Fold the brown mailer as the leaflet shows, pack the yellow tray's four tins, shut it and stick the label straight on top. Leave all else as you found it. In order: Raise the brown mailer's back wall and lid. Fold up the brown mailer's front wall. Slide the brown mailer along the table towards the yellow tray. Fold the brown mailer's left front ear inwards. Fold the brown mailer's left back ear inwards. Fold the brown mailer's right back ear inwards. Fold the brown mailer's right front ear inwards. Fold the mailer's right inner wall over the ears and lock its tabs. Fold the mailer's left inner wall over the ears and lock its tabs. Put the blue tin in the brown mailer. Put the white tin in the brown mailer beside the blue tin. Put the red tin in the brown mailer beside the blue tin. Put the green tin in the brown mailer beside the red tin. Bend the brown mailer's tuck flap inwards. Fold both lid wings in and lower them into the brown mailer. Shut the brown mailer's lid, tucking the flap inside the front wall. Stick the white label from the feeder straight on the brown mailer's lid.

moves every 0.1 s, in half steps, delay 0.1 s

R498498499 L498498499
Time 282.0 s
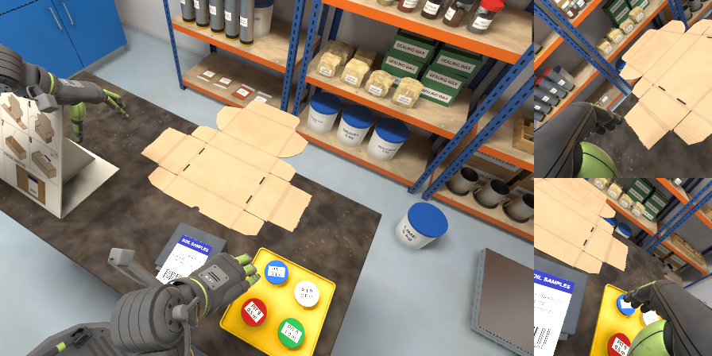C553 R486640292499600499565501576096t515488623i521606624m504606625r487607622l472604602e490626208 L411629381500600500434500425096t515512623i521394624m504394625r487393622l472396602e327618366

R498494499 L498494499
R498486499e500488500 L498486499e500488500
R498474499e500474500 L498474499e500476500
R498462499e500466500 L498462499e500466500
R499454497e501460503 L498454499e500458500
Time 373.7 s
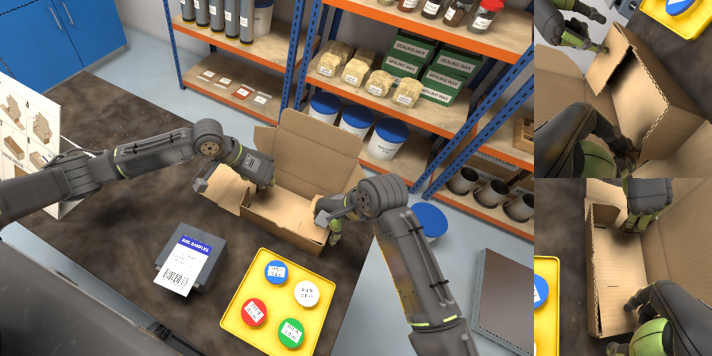C553 R546651326514595473454530583023t516531626i514593626m506544572r491541564l478539557e570613249 L507662367517592534408502539000t515460624i524449626m507448625r490457556l478458551e407631345

R513512513517436514500
R510518513524442524500
R504524513527456533500
R494528514527470538500
R489522511520484528500
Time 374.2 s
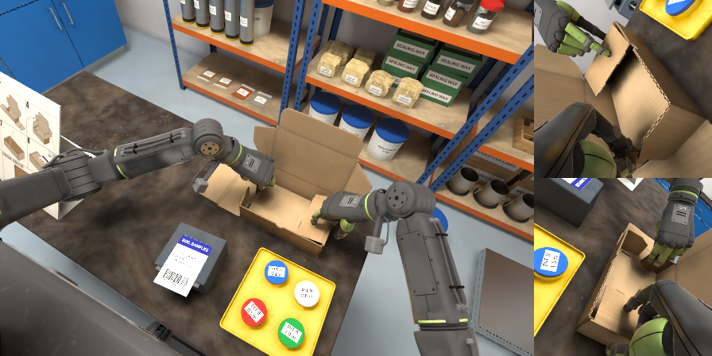C553 R548656331497600500414498552022t516531626i514592626m506544572r491541564l478539557e568617248 L507662367517592534408502539000t515460624i524449626m507448625r490457556l478458551e407631345

R491512506
R496504501501500501500
hold
Rt500504499i501502499m500500503r500500502l501500502
R496502501496498493500t500506498i501500499
R496504504490496482500i500499499m500500502
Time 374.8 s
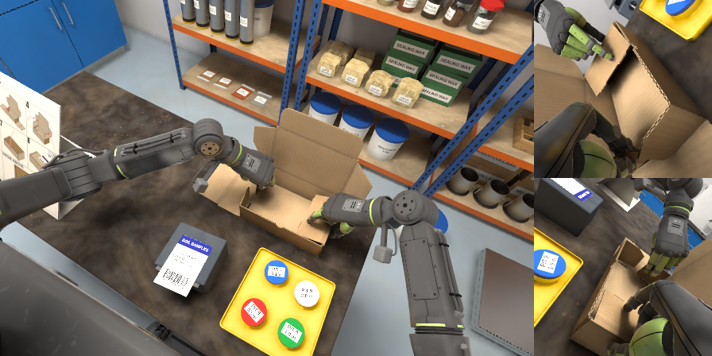C553 R547657332492600504414491550022t516531626i514593626m506544572r491540564l479539558e567619248 L507662367517592534408502539000t515460624i524449626m507448625r490457556l478458551e407631345

R496506507486496474500t499503499i500496500l500500501
R494508508485496473500t499501499i500494500
R496506507487498476500i500494500
R497504506489500477500t499501499i500495500
R497504503489500477500t499500499i500494500
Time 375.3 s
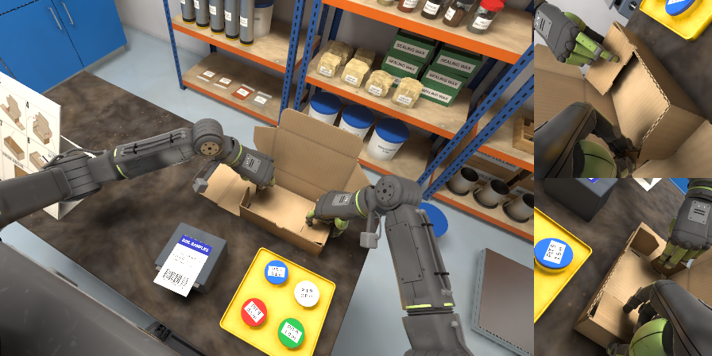C553 R547659332511599493412513547020t516532625i515589625m506544574r491541566l479539560e567616255 L507662367517592534408502539000t515460624i524449626m507448625r490457556l478458551e407631345

R496504501490500479500t500508497i500492500m500500499l500500499
R496504501493500484500m500500498r499500499
R499506501494500489500r499500498l500500498
R499508501t500509498i500495501m500500498
R497508500t500510497i500494500m500500498r500500498l500501498
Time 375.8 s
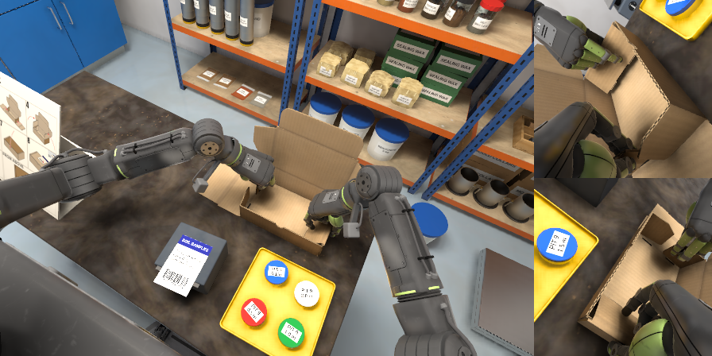C553 R548660333526595485416530545016t516533624i515584625m506544573r490540565l479539559e566615259 L507662367517592534408502539000t515460624i524449626m507448625r490457556l478458551e407631345

R497508500t500511497i500493500m500500498r500500498
R497508500t501513496i500493499m500500498l501501498
R497510500t501515496i500492499m500500498r500501498
R496510501t502516495i501492499
R496508501t502517495i501491499l500500499
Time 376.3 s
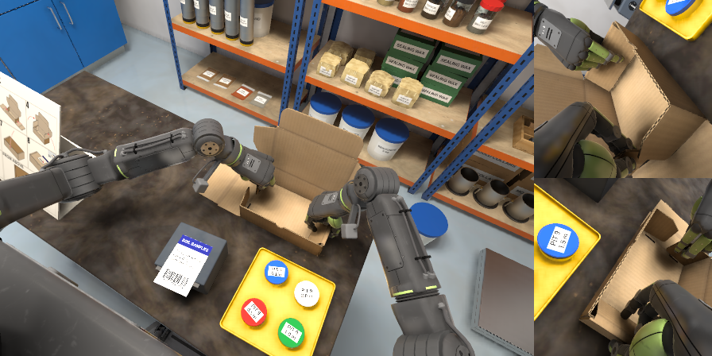C553 R548662332527595485416531545011t515535623i515578625m506544570r490541562l479540556e566616259 L507662367516592534408502539000t515460624i524449626m507448625r490457556l478458551e407631345

R493508501t502518494m500500499
R493508501t502518494i500492499r500500499
R493508501t502519493i500492499m500500499 L496508499
R493510501t502520492i500491499
R494510500t503522492i501491499m500500499r500500499l500500499 Lt508463479
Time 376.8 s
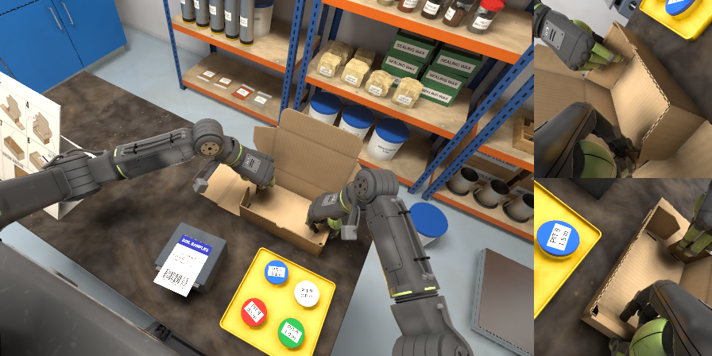C553 R548663333527595485416531545007t516537624i516573625m506544568r490541561l478540555e566616259 L507662367517592535408502539000t515460624i524449626m507448625r490457556l478458551e407631345

R496512499t503523491i501490498
Rt503524490i501489498m500500499r500501499
R497514497t503525490i501488498r500501499
R500514497t503526489i501487498m500500499
Rt503527488i501486497r500500499l501501499
Ri501485497m500500499
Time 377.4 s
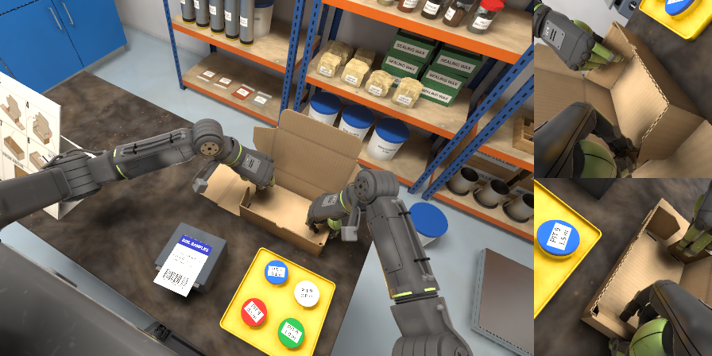C553 R548664333526595486416530545007t516537624i516573624m506544566r490542559l479541553e566616259 L507662367517592535408502539000t516460624i524449626m507448625r490457556l478458551e407631345

Rt504528487i502483497
Rt504529486i502482496m500500499l500500499
R497514497t504530486i502481496r500501499
Rt504531485i502480495m500500499
hold
R496514499t505533483i502478494m500500499r500500499
hold
Rt504533483i503474492l500501499
Rt504534483i503473492m500501499
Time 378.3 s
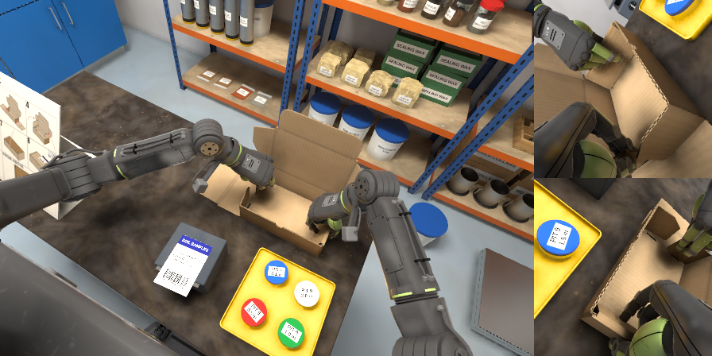C553 R548664333526595486416530545006t516537624i516572624m506544564r490542557l478541552e566616259 L507662367517592535408502539000t516460624i524449626m507448625r490457556l478458551e407631345

Rt504534482i503472492r499501499
Rt504535481
hold
Rt505535481i503480493m500499500r500500499l500500499
Ri503483494m500499501
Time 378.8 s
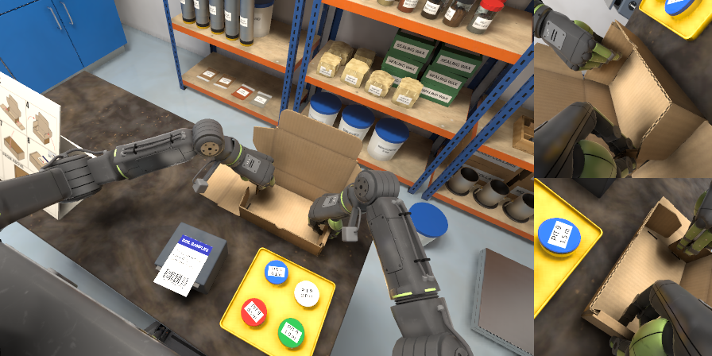C553 R549664332527595485416531545000t516539623i516563623m506546561r489543557l478542552e566616259 L507662367516592535408502539000t516460624i524449626m507448625r490457556l478458551e407631345

hold
Rt504535480i502485494
hold
Rt502521491i501491497m500499501
Rt500502500i500499500m500500501
Rt500498500i500502500
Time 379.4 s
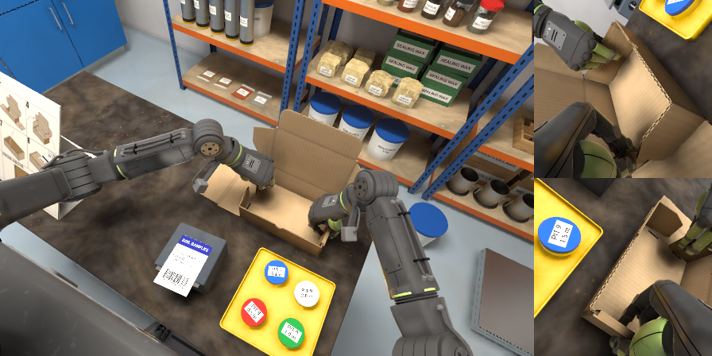C553 R549664332528595485416531545001t516538623i517562623m506546561r490543556l478542551e566616259 L507662367516592534408502539000t516460624i524449626m507448625r490457556l478458551e407631345

Rt500497500i500504501m500500501
R496506499t500487500i500512502m500499503r500499502l500499501
Rt500483500i499511502m500499504r500499504l501498504
Rt500484500i499507501m500499507l501497504
Rt500493500i499501500m500498508r500498507l501499505
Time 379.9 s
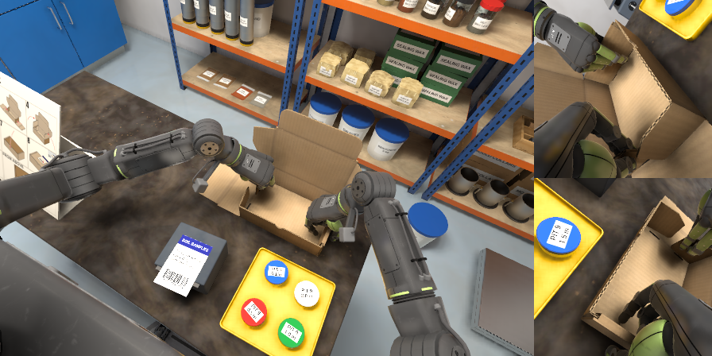C553 R548666333527595485416531545021t516523624i516573625m506546564r490542558l478540553e566617259 L507662367517592534408502539000t516460624i524449626m508448625r490457556l478458551e407631345

Ri499500500m500498508r500499506
Rm500499505r500500506l500500502
R501494499m500500503r500500505l500500502
R500480497r500499505
R499468499501500504500r500499504l501500502
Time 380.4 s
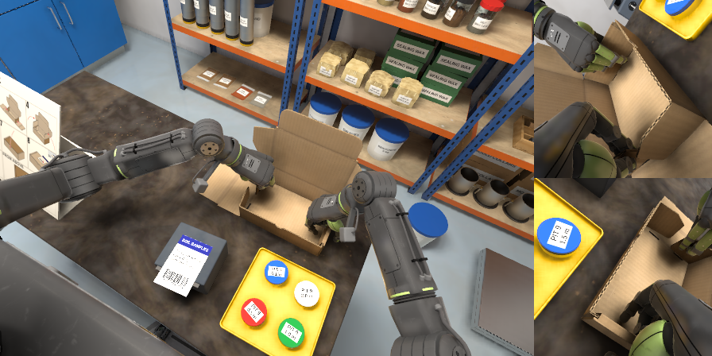C553 R548665332527595485416531545025t516519624i515574625m506544574r490541567l478539558e566617259 L507662367517592534408502539000t516460624i524449626m508448625r490457556l478458551e407631345

R501468499504500507500
R504476496507500513500r500500499
R510486493511500523500r500500498l500500501
R514494492515500530500
R516496490517500531500r500500498
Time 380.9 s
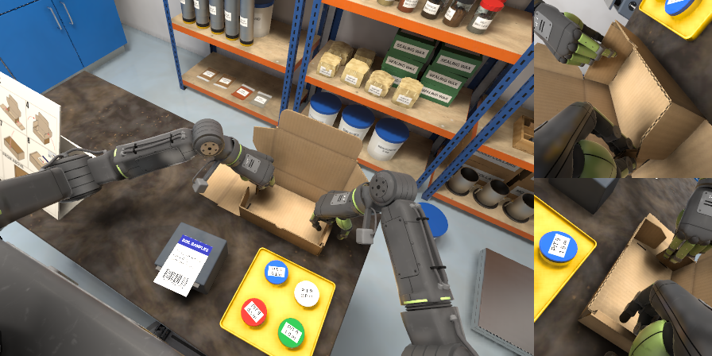C553 R549659332514599492413516546025t516519624i515574625m506544574r490540568l479539559e567615255 L507662367517592534408502539000t516460624i524449626m508448625r490457556l478458551e407631345

R511496492514500526500
hold
hold
R496498501500500500500
R497498500
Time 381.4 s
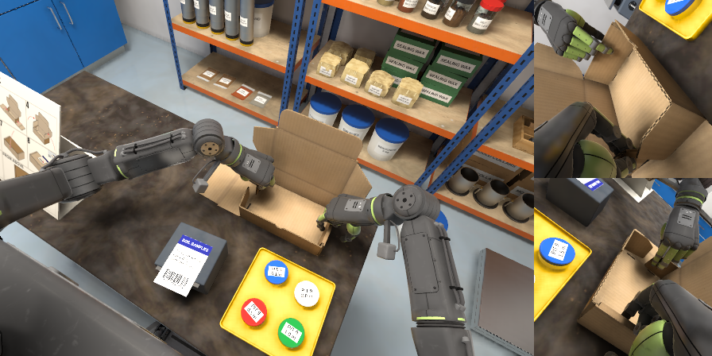C553 R551659331500600500412500547025t516519624i515574625m506544574r490540566l479539560e568617250 L507662367517592534408502539000t516460624i524449626m507448625r490457556l478458551e407631345

Lt507464480i493522488m498511495
R500504500 Lt504482493i497511496m499505498
R499512501 Lt500501500i500499500m499500500
R497520500 Lt500502500i500498500m500498500
R497524500 Lt500504500i500495500m500496500
R499534499 Lt500510500i500484500m501487500r500501502l500501502
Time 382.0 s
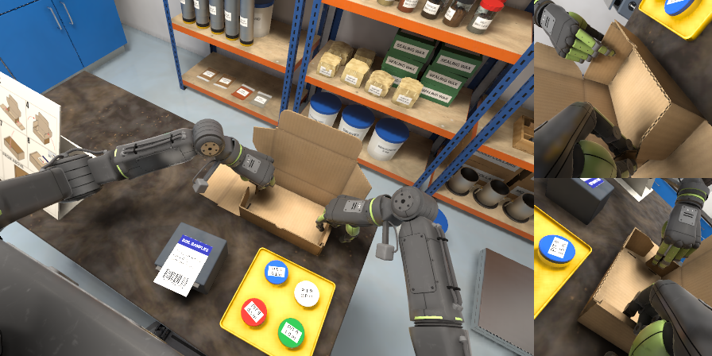C553 R551660331499600501412499547024t516519624i515574625m506543571r490540566l479539560e567618250 L507662367516593534408502539001t515464625i524450626m507447625r490457556l478458551e407631345

R501544496 Lt500523499i500468497m500481500r500501504l500501503
R503546494t499500500m500499506 Lt500523499i500473498m499477500r500503505l501502506
Lt500514500i500483499r500501506l501501504
R506534492 Lt500504500i500496501
R507518490m499500511 Lr500500504l500500502
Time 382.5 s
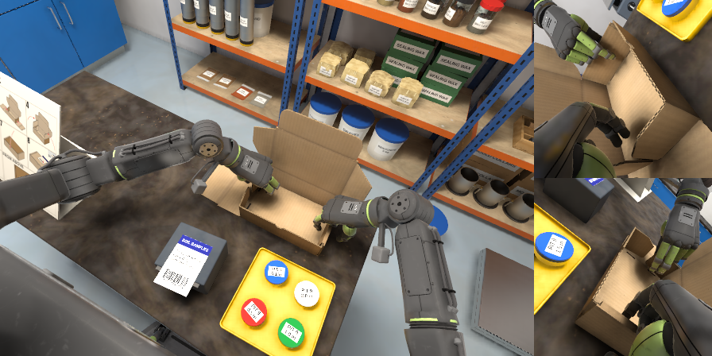C553 R550662332499600503412498547024t515519624i515574625m507543565r490540566l479539560e567619250 L506663367516593534408502539050t515487624i524420625m507423625r490460561l478460556e407631345

R506506492 Lt500499500
R504494493m499501510 Lr500500502l500500502
R503492494m500502510
Rm500503509 Lr500500501
Ll500500501
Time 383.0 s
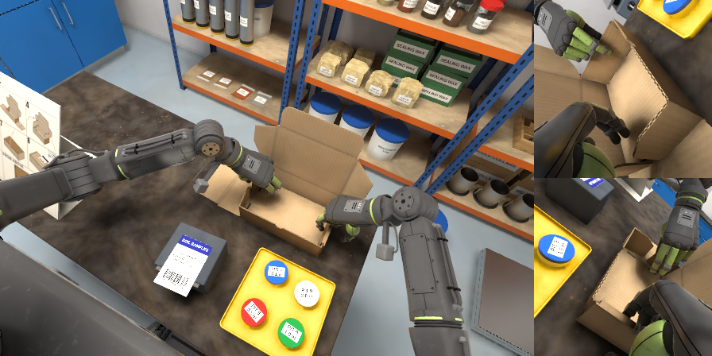C553 R551660331499600500412499547024t515519624i515574625m506542576r490540566l479539560e568618250 L507663367516593534408501539051t515486624i524420625m507420625r490460565l478460558e407631345

Rm500503504
hold
Rm500503502 Ll501501501
Rm500501500 L497498500t500495500i500505500m500504500
Rm500500499 L496494501500504500500
L493492504503508500500t500495500i500505500m500504501
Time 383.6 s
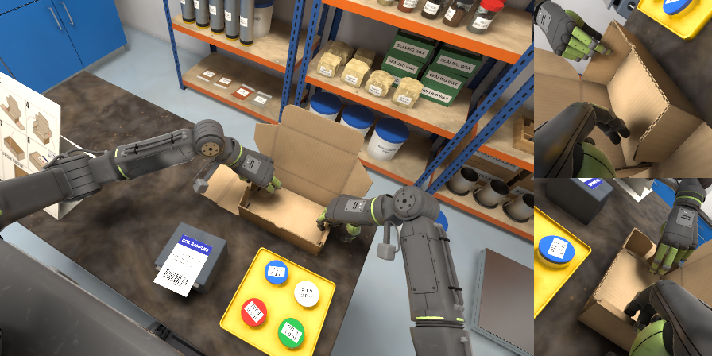C553 R551659331499600500412499547025t515519624i515574625m506545579r490540566l479539560e568618250 L507663367516593534408501539049t515486624i524421625m507421625r490460566l479461560e407631345

R496500499 L491492506503508500500t500496500i500505500m500504501
Rm499499499 L493492504500508500500t500496500i500505500m500504500
Rm499500500 L494490506500506500500i500505500m500505500
Rm499500499 L493490504500506500500t500496500i500505500m500506500
Rm500500499 L494494503t500496500i500505500
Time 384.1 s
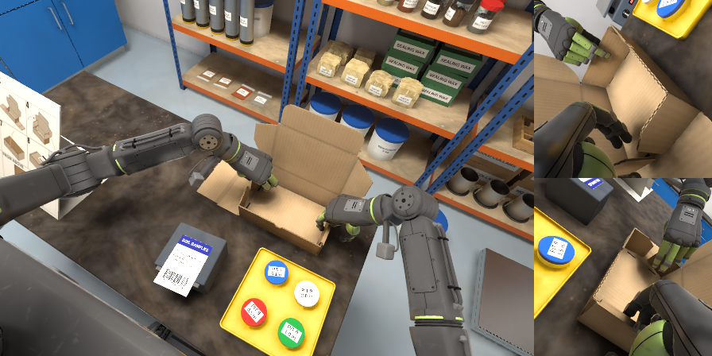C553 R551660331499600500412499547025t515519624i515574625m506544577r490540566l479539560e568618250 L506661369518592534411501546034t515478624i524430625m507429625r490460566l479461560e406629346

Rm500500498 Li500505500m500505500
Lt499496500i500505500m500506500
Rm500499498 Lt499496500i500505500m500506500
Rm500499498 Lt500496500i500506500m500506500
Rm501499498 Lt500496500i500506500m500506500
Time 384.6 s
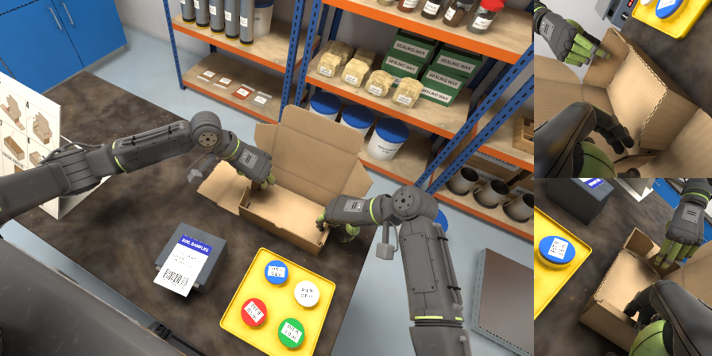C553 R551660331499600500412500547025t515519624i515574625m506544575r490540566l479539560e568618250 L506661369518593533412501547020t515473624i524438626m507437626r490460566l479461560e406629347

Rm501500500 Lt500496500i500506500m500506500
Lt500496500i500506500m500506500
Rm500500501 Lt500495500i500506500m500506500
Lt500495500i500506500m500506500
Lt500495500
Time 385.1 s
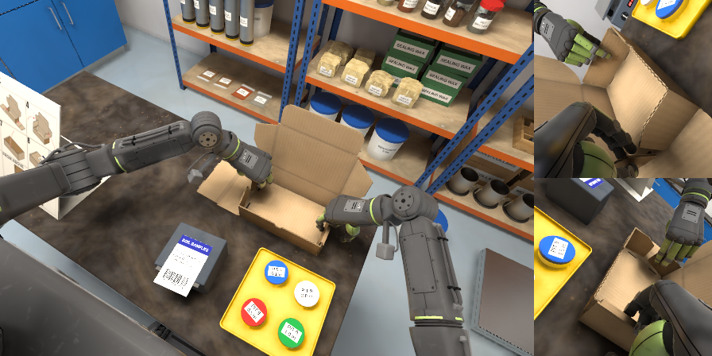C553 R551660331499600500412500547025t515519624i515574625m507544574r490540566l479539560e568618250 L506661369518593533412501547005t515467624i524447626m507446626r490460566l479461560e406629347

Lt500495500
Lt501491497i498506498m499505497l500500499
Lt502478491i496512495m498512493r500500497l500500498
Lt504466482i494518491m498518488l500500497
Lt505464481i495518491m498519488r500500497l501500497
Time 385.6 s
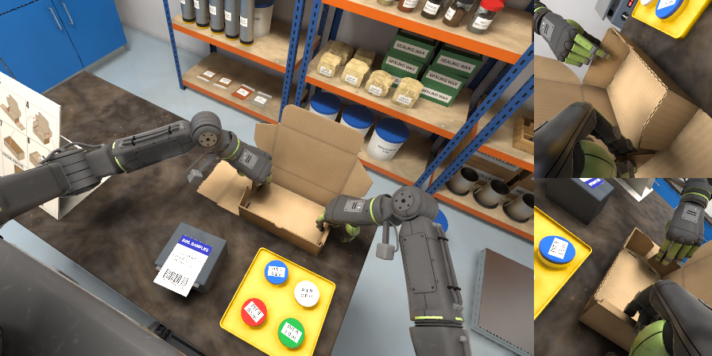C553 R551660331499600500412500547025t515519624i515574625m506543575r490540566l479539560e568618250 L506661369518593533412501547000t515463624i523451625m506449626r490460566l479461559e406629347

L496500499t506464481i495518491m500519488r500500497
L497502497504500499500r500500497l501499497
L497506497r500500497
L496508496504500499500r500500497l500500498
R497502500 L496508496504500499500i494519490r500500497l500500498
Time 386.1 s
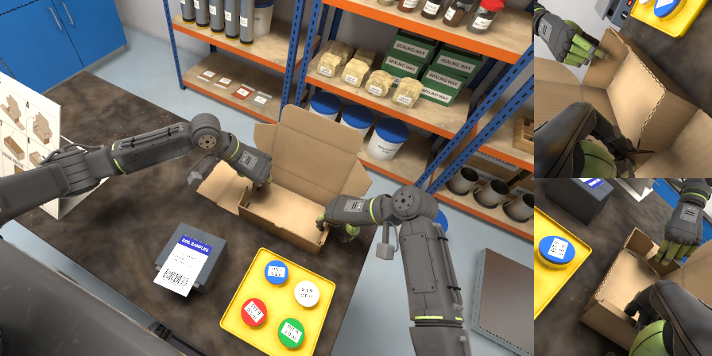C553 R551660331499600500412500547025t515519624i515574625m506543575r490540566l479539560e568618250 L506661369519592535412501547000t515462624i523451625m506450625r491460560l479460554e405629346

R496510501
R496516501
R499522499 Li494518491m498518489r499499499l500499499
R500530497
R501536496 L500504500
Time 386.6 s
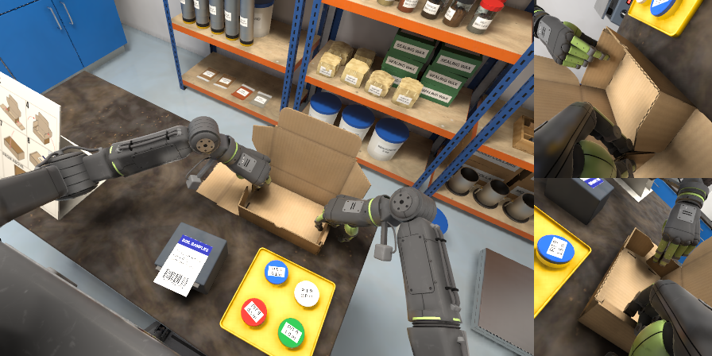C553 R550661332499600502412498547024t515519624i515574625m507543570r490540566l479539560e567619250 L505662368520591537412501547000t515462624i524451625m506450625r490460558l479460552e405630346

R501538496m499501504 Lr500499499l500499499
hold
R504536493
Rm500501508 Lr500499499
Rm500501509
Rm500501510
Rm500501511
R504526493t500504500i500496500m500500509
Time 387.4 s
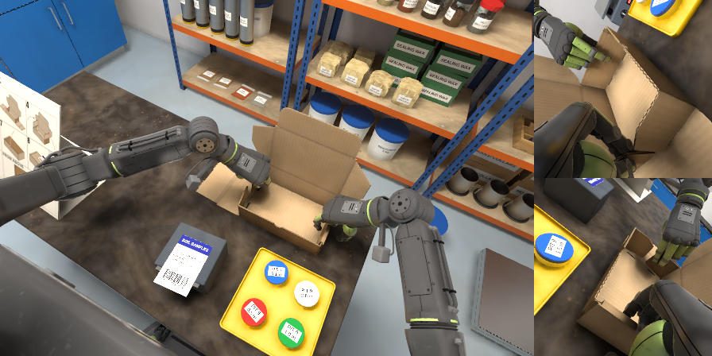C553 R550661332499600503412498547024t515519624i515574625m506543567r490540566l479539560e567619250 L505662368520591537412501547000t515462624i524451625m507450625r490458556l478458551e405630346

R504510496m500500508
R501500499490500496500t500504500i500496500m500501506
R496496501490500490500t500503500i500496500
R490498504487500482500t500503500i500498500
R486504506485500476500t500503500i500501500
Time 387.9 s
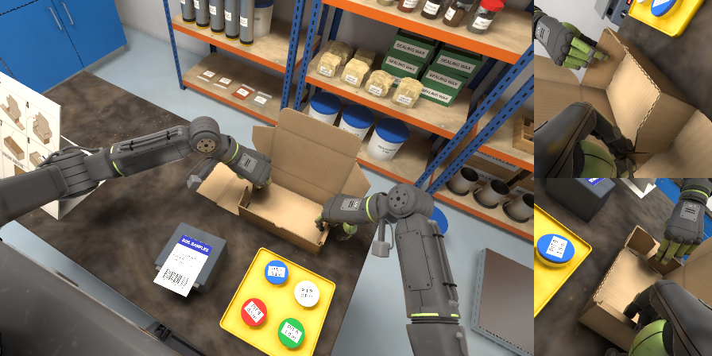C553 R550660332506600497412507547017t515524624i515569625m507543573r490540566l479539560e567617252 L506662368520591537412501547000t515462624i524451625m507450625r490458556l478458551e405630346

R483510506483500472500t500503500
R482514507483500469500t500503500
R487514504486500474500t500503500
Ri500496500
Rt501513496i502484496m500500498r500500498l500500498
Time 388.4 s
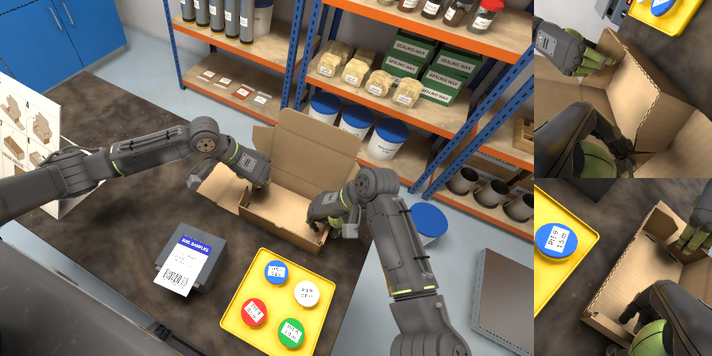C553 R548663333526595485416530544015t515528624i515571625m506544574r490540566l479539560e566616259 L505662368520591537412501547000t515462624i524451625m507450625r490458556l478458551e405630346

Rt503526490i504471490m500500497r500500497l501500497
Rt500501501i500497501m500500501r500501500l501500500
Rt500497501i500502501m500500501r500500501
Rt501511496i502490496m500500499r500500499l500501500
Rt503527488i504474487m500500497r500500497l500500497
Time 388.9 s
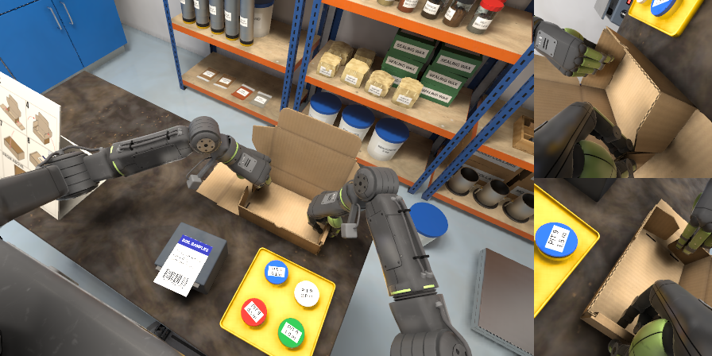C553 R548663333526595485416530545002t516535623i517560624m507544573r490540566l479539559e566616260 L506662368520591537412501547000t515462624i524451625m507450625r490458556l478458551e405630346

Rt504533484i506468484m500500497
Ri505471485m500500497r500500497l500500498
Ri504473486m500500497r500500497l501501498
Rm500500497l501501498
Rm500500497r500500497l500501498
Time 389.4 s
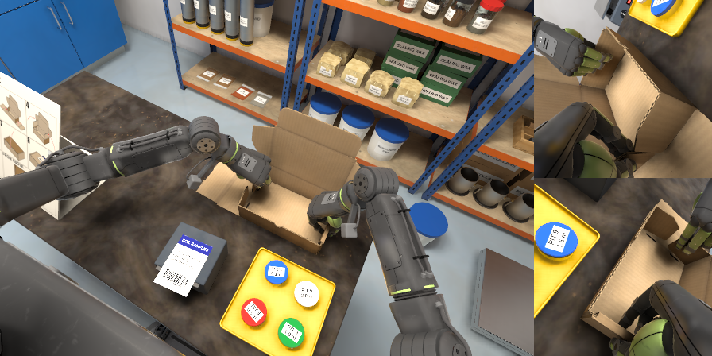C553 R548663333526595485416530544000t515537622i516556623m507545570r490540561l479540555e566616260 L506662368520591537412501547000t515462624i524451625m507450625r490458556l478458551e404630346

Rm500500497l500500498
Rm500500497r500501497l500500498
hold
Rm500500497l500501498
R496498499
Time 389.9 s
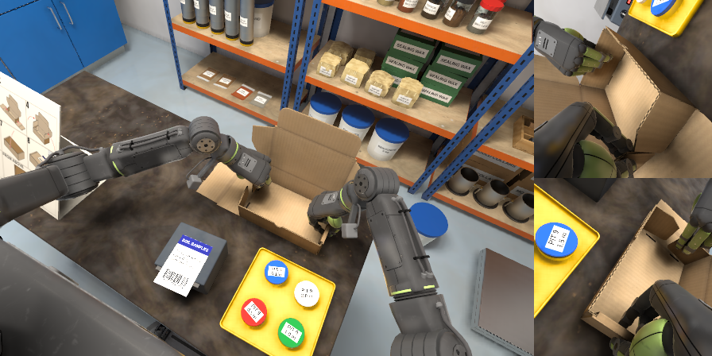C553 R548663333526595485416530545000t515538622i516556623m507545566r490541557l479541552e566616260 L506662368520591537412501547000t515462624i524451625m507450625r490458556l478458551e404630346

Rm500500497r499501499
Lm498517490r500499500
hold
R499496499r500501499
R499498499
R499502499
R497508500
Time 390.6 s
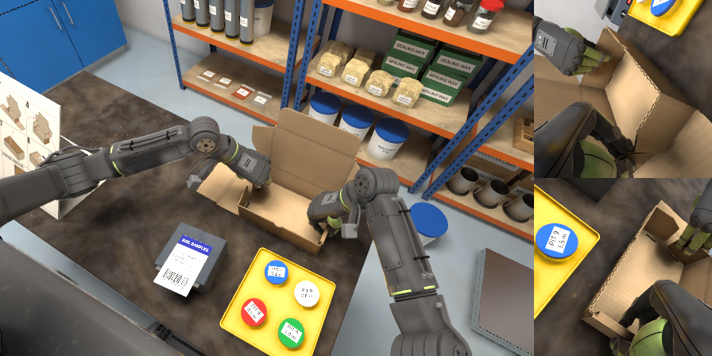C553 R548663333526595485416530545000t515538622i516556623m507545563r490542556l478542551e566616259 L506662368520591537412501547000t515462624i524451625m506450625r490457556l478458551e404630346

R497510500
R499516499
R499520499499500499500
R499524499t505532483r500501500
Rt504531484
